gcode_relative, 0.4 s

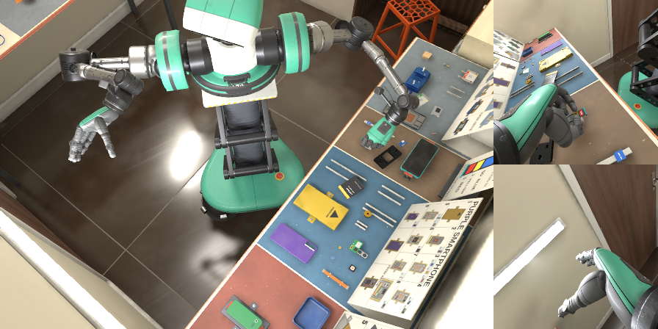R 437 -415 469, 92 -8 -38, -14 -98 -12, 96, tips 15 -12 123, 21 106 124, 4 106 125, -13 107 122, -28 104 102. L 265 447 23, -18 -17 -97, -67 74 -1, 1, tips 17 -34 106, 18 -57 108, 7 -44 67, -10 -41 60, -22 -40 55. Base. Camera 1074 10 1461, -48 -1 -88, 12 99 -8

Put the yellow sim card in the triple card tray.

T2 G91 G1 X0.3 Y0.1 Z-1.6 A0.0 B0.0 C0.0 S0.4
